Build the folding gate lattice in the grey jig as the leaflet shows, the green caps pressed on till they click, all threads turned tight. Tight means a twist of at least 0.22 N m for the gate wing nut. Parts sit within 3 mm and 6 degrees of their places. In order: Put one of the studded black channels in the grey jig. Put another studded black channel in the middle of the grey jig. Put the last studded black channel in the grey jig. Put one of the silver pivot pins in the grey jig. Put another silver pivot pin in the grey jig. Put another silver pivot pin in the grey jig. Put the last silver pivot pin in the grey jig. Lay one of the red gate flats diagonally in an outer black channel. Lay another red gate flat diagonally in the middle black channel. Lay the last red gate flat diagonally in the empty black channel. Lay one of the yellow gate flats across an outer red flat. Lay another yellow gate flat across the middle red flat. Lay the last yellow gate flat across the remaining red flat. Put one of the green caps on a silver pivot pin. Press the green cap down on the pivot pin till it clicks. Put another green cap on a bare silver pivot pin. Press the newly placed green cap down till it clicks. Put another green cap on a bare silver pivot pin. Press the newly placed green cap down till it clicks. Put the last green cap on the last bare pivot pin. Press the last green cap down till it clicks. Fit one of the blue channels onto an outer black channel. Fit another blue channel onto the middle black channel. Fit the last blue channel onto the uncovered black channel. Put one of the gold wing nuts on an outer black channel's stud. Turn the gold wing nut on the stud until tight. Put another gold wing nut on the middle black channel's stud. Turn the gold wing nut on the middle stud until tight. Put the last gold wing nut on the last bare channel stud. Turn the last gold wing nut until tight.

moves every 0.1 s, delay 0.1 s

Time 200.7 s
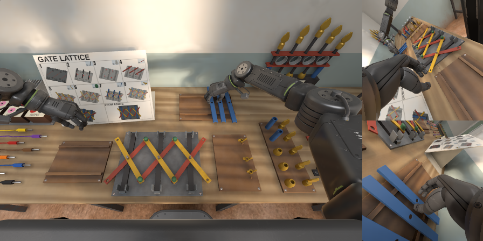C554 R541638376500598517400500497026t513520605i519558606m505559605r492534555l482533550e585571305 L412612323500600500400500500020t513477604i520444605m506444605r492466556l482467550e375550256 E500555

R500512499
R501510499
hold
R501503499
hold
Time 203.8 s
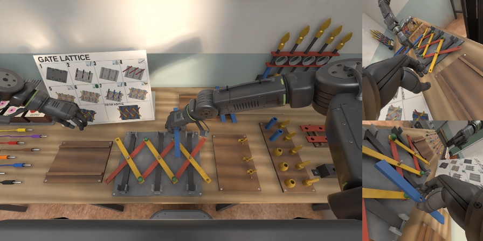C554 R496632329500598518400500498015t513525605i520552606m506553605r491535547l482535543e585555308 L412612323500600500400500500020t513477604i520444605m506444605r492466556l482467550e375550256 E500555

R439498457
R435498463
R432498468500501501500
R432498472e436516505
R438499475
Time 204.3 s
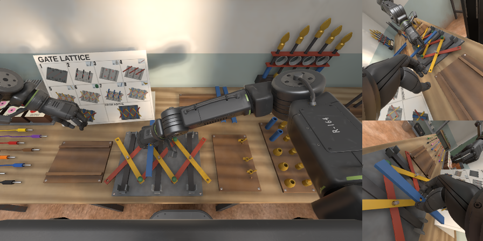C554 R471632314500598517400500499015t513525605i520552606m506553605r491536547l482535543e567564312 L412612323500600500400500500020t513477604i520444605m506444605r492466556l482467550e375550256 E500555

R445501478
R458505483
R471508488e470518493
R484507493
hold
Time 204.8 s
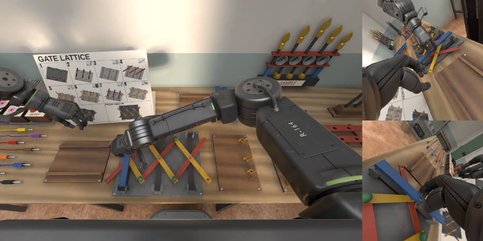C554 R452633307500598517400500500015t513525605i520552606m506553605r491536547l482535543e548569312 L413612324500600500400500500020t513477604i520444605m506444605r492466556l482467550e376550256 E500555

hold
hold
hold
Rt503515496
R501501498500502500500e500507498
R501503498500504500500e501513496
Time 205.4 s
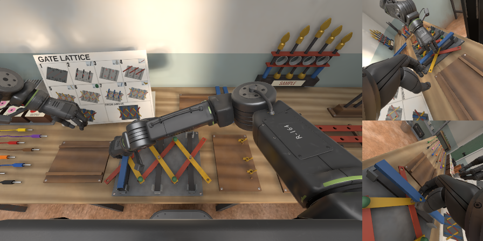C554 R451634307500598517400500500015t513525605i520552606m506553605r491536547l482535543e546571311 L413612324500600500400500500020t513477604i520444605m506444605r492466556l482467550e375550256 E500555

R501505498e501516495
R502506499e501516495
R502506499
R502506499
R501505499
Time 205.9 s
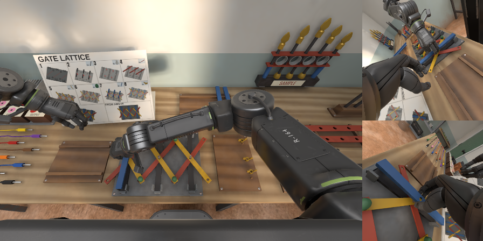C554 R451636307500599517400500503015t514525605i520553606m506553605r491536547l482535543e547576309 L413612324500600500400500500020t513477604i520444605m506444605r492466556l482467550e375550256 E500555

R501504499
R501504499
R501504499
R501504499
R501503499
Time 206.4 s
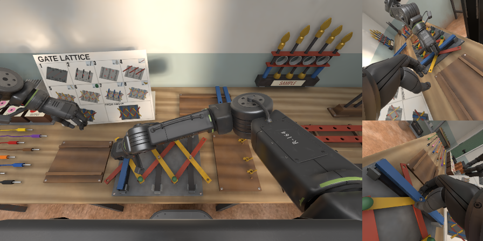C554 R451638307500598517400500503015t514525605i520553606m506553605r491536547l482535543e547578309 L413612324500600500400500500020t513477604i520444605m506444605r492466556l482467550e375550256 E500555

R501502499
hold
hold
hold
R501501499t501511497i498494498m499496498
R501502499t500504499i499498499m500499499
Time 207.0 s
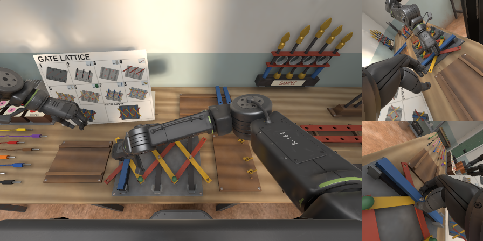C554 R451640307500598517400500503015t514525605i520553606m506553605r491536547l482535543e547579308 L413612324500600500400500500020t513477604i520444605m506444605r492466556l482467550e375550256 E500555

R501502499t500499500i500501500m500501500
R501499499i501501500m500501500
R504489501t501498500i501502500m500502500
R510480506t501498500i500503500m500503500
R524477516t500495500i500506500m500506500r500499501l500500501
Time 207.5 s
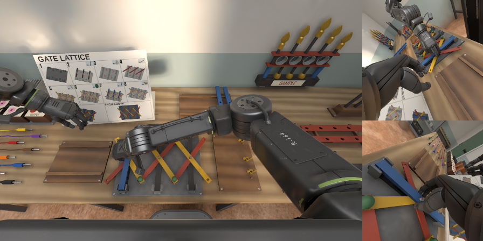C554 R451640307500598517400500503019t513523605i520554606m506555605r491536547l482535543e547579309 L412612324500600500400500500020t513477604i520444605m506444605r492466556l482467550e375550256 E500555

R539482526i499505500m500504501r500498503l500500502
R550489534t499497499m500502500r500499505l500499503
R556495538r500499504l501498505
R558498539t499500500i500499500l501499503e549478501
R558499540500499500500r500501503l500500502e547479498
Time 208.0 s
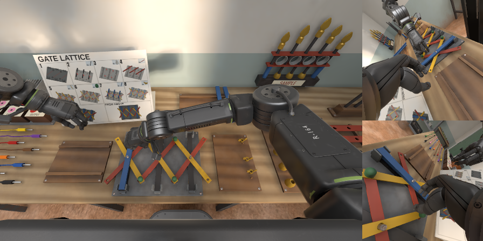C554 R465634317500598517400500503029t513518604i520560606m506559605r492534551l482534546e561572311 L413612324500600500400500500020t513477604i520444605m506444605r492466556l482467550e375550256 E500555

R558500540r500501503l500500501e544478496
R558500540t500501500l500500501
R559500540l500500501
R559500540r500499501
R559500540
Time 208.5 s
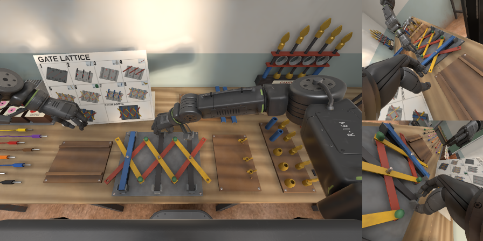C554 R488634332500598517400500502028t513519605i520559606m506559605r492535554l482534549e579565309 L412612323500600500400500500020t513477604i520444605m506444605r492466556l482467550e375550256 E500555

R558501540501499500500
R558501540
R558501540l501499501
R559501540500499499500
R559501540
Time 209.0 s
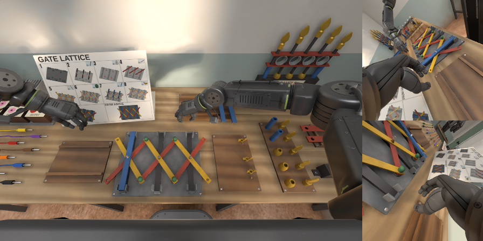C554 R510635349500598518400499502028t513519605i520559606m506559605r492534555l482534549e591565304 L412612323500600500400500500020t513477604i520444605m506444605r492466556l482467550e375550256 E500555

R559500540e508509493
R559500540501499500500e504508496
R557500539e499507499
R556501538e493508502
R551502534e488508505
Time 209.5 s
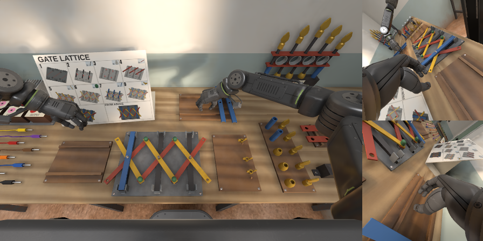C554 R533635365500599517400500500027t513519605i520559606m506559605r492534555l482533550e595568301 L412612323500600500400500500020t513477604i520444605m506444605r492466556l482467550e375550256 E500555

R545504529
R534507522
R524509515
R514508508
R507505503
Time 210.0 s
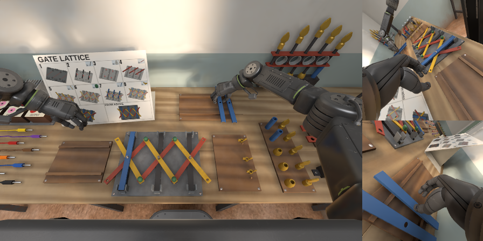C554 R548637375499598517400499500027t513519605i520559606m506559605r492534555l482533550e590572302 L412612323500600500400500500020t513477604i520444605m506444605r492466556l482467550e375550256 E500555

hold
hold
R500500499500500500500
hold
hold
hold
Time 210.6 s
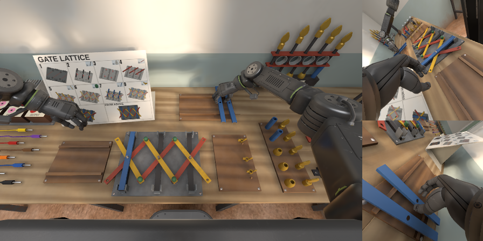C554 R551639377500598518400500500027t513519605i520559606m506559605r492534555l482533550e588573303 L412612323500600500400500500020t513477604i520444605m506444605r492466556l482467550e375550256 E500555

hold
hold
R500498498
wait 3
R501502500
R502506500
R501511500
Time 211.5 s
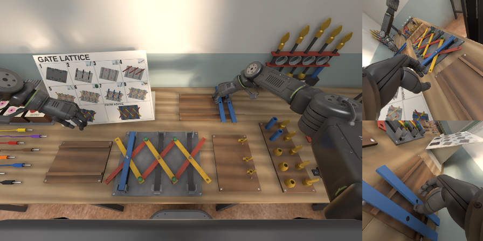C554 R551638377500598518400500500027t513519605i520559606m506559605r492534555l482533550e588573303 L412612323500600500400500500020t513477604i520444605m506444605r492466556l482467550e375550256 E500555

R501512499
R501510499
hold
hold
hold
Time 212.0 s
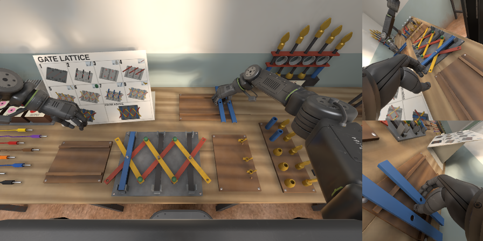C554 R551642378500598517400500500027t513519605i520559606m506559605r492534555l482533550e585575303 L412612323500600500400500500020t513477604i520444605m506444605r492466556l482467550e375550256 E500555

hold
R500499500t500504500i500496500m500498501
R500499501t500506500i500494500m500495501
R500499501i500493500m500495500
Rt500505500i500493500m500494500
Rt500501500i500497500m500494500
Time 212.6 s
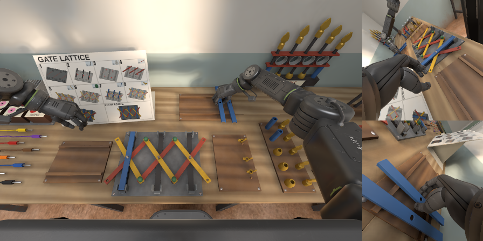C554 R551643378500598517400500500020t513523605i520555606m506556606r492534555l482533550e584575304 L412612323500600500400500500020t513477604i520444605m506444605r492466556l482467550e375550256 E500555

Ri500499499m500494499
Rt500507498i499495498m499498498
R501498499t501513496i499493498m499497497r500500498l500500498
R499487498t501518495i499492498m499495497
R496475494t501516495r500500497l501500498
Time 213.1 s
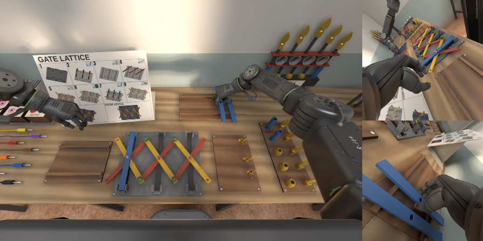C554 R551643378500598518400500500017t513523605i520552605m505552605r492534555l482533550e584575304 L412612323500600500400500500020t513477604i520444605m506444605r492466556l482467550e375550256 E500555

R485467483l501500498e528481494
R473468470i498491497r500500498e534478489
R462476458r500500498l500500498e532481487
R455486450499500501500e525484489
R451494446r500500498l500500498
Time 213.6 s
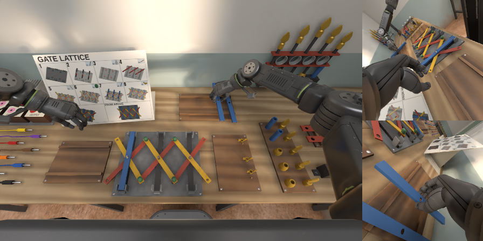C554 R544633372501598518400501500015t512525604i520552606m505553605r492533552l483533546e594568301 L412612323500600500400500500020t513477604i520444605m506444605r492466556l482467550e375550256 E500555

R450497445
R449498445r500500498l500501498
R449498445
R449498446
R450498446t503514495r500501499l500501499e488490510
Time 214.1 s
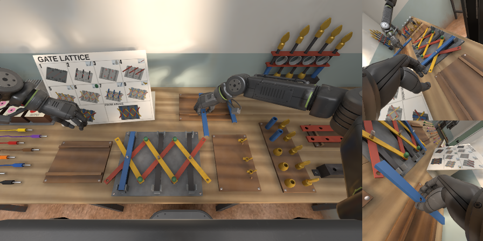C554 R525631352501598518400500501015t512525604i520552606m505553605r492533549l482534544e599564299 L412612323500600500400500500020t513477604i520444605m506444605r492466556l482467550e375550256 E500555

R450499446e483490513
R450498446e479495514
R450499445
R450498445t501514496r500501499
R451499446
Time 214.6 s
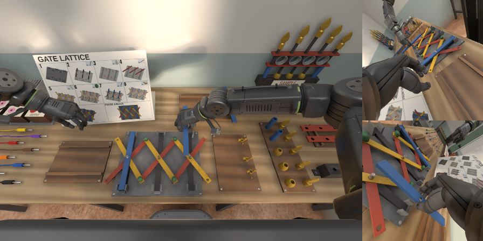C554 R507631334500598518400500500015t513525604i520552606m505553605r492534548l482535543e593561303 L412612323500600500400500500020t513477604i520444605m506444605r492466556l482467550e375550256 E500555

R452498448
R456499453
R461501459r499501499
R470505468
R480508477
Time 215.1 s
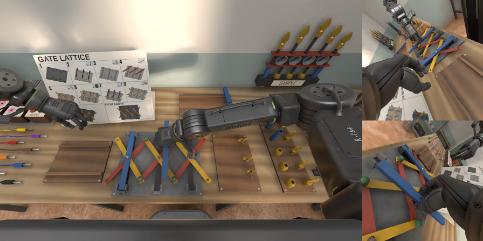C554 R486631312500599517400500500015t512524604i520552606m505553605r492535547l482535543e582569307 L412612323500600500400500500020t513477604i520444605m506444605r492466556l482467550e375550256 E500555

R489507486
hold
hold
R500500498
hold
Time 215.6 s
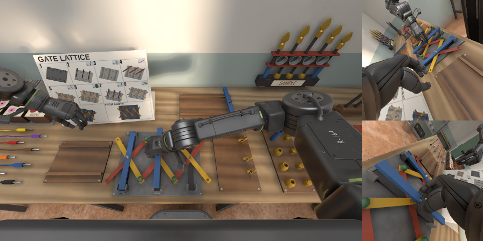C554 R481634307500599517400500501015t512524604i520552606m505553605r491536547l482535543e577574307 L412612324500600500400500500020t513477604i520444605m506444605r492466556l482467550e375550256 E500555

hold
R501500499
R501502499499501500500
R502504499
R502506498499501500500
R501506499
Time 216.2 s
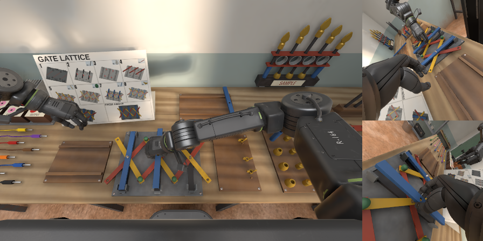C554 R481635307500599517400500501015t512524604i520552606m505553605r491536547l482535543e577575307 L412612324500600500400500500020t513477604i520444605m506444605r492466556l482467550e375550256 E500555

R501506499
R501505499
R501505499
R501505499
R501505499
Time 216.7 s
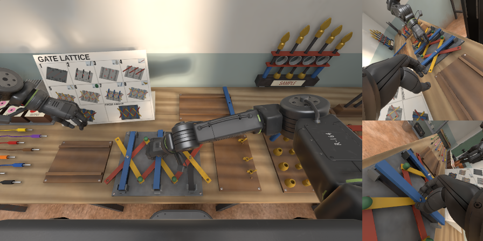C554 R481638307500599516400500502015t512524604i520552606m505553605r491536547l482535543e577577307 L412612324500600500400500500020t513477604i520444605m506444605r492466556l482467550e375550256 E500555

R501504499
R501504499
hold
hold
R501500499
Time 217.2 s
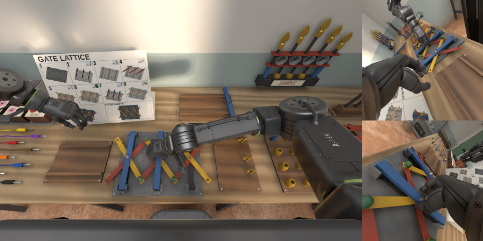C554 R481639307500599516400500501015t512524604i520552606m505553605r491536547l482535543e577578306 L412612324500600500400500500020t513477604i520444605m506444605r492466556l482467550e375550256 E500555

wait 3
R501501499t501511497i499493498m500495498
R501503499t500504499i500498499m500498499
Rt500499500i500501500m500501500
R501499499t500499500i500502500m500502500
R505489502t500499500i500502500m500503500
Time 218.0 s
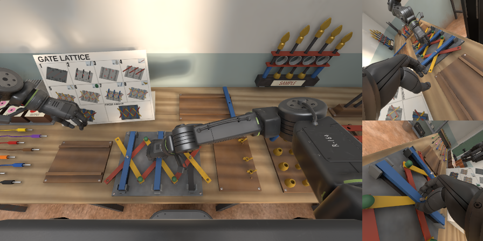C554 R481640307500599516400500501017t512523604i520553606m505553605r491536547l482535543e576578306 L412612324500600500400500500020t513477604i520444605m506444605r492466556l482467550e375550256 E500555

R511479508t500498500i500503500m500503501
R525477520t500495500i500506500m500505500r500499501l500500501e522469503
R539482532t500497500i499506499r500498503l501498502e532465499
R549490541500499500500i499504499r500499505l500499504
R554495546i500501500l500499503
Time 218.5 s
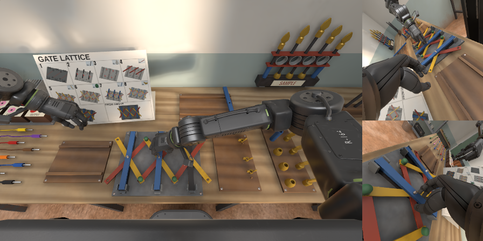C554 R485635310500599516400500501025t512520604i521559606m505558605r491535547l482535543e582571306 L412612324500600500400500500020t513477604i520444605m506444605r492466556l482467550e375550256 E500555

R557498548500499500500i500499500r500500502
R557499549501499500500r500501503l500500501
R557500549501499500500l501500501
R557500549501499500500l501500501
R558501548501499500500r500500501l501500501
